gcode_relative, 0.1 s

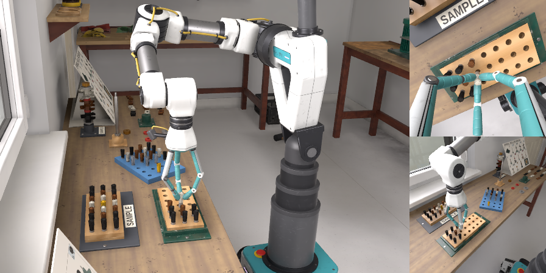R 428 127 76, 0 0 -100, -88 -48 0, 8, tips 0 -10 198, 8 5 199, -10 5 199. Base. Camera 690 1234 700, -26 -89 -37, -96 27 2

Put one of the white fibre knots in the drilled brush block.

G91 G1 X0.3 Y-0.3 Z0.1 A0.0 B0.0 C0.0 S0.0
